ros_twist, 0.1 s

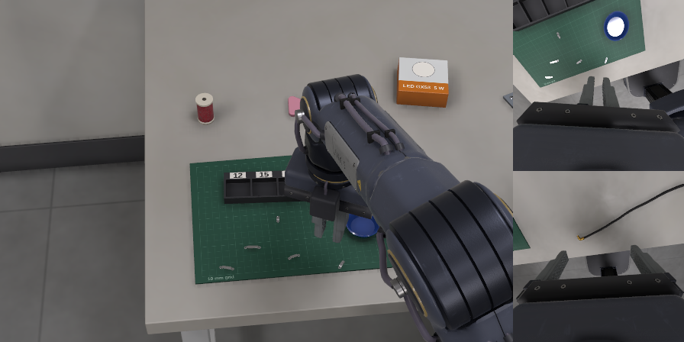R 442 61 133, 0 0 -100, 0 -100 0, 110. L 408 397 98, 0 0 -100, -37 -93 0, 14. Camera -237 492 987, 64 0 -77, -3 -100 -2

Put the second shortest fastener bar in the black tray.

right_twist: {linear: {x: 0.000, y: 0.000, z: 0.000}, angular: {x: 0.00, y: 0.00, z: 0.00}}
right_gripper: {position: 0.110}
left_twist: {linear: {x: 0.018, y: -0.066, z: -0.154}, angular: {x: -0.01, y: 0.03, z: -0.39}}
left_gripper: {position: 0.014}
